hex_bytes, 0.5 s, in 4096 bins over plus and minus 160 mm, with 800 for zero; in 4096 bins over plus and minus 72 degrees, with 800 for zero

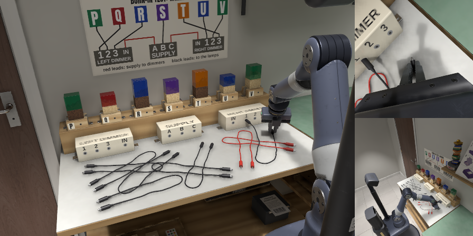R 379 601 1108, 7 91 41, 99 0 -16, 11. Base. Camera 621, -2 43 90, 100 5 0

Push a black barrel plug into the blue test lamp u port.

97973F5948267FF7A9FFF800800800
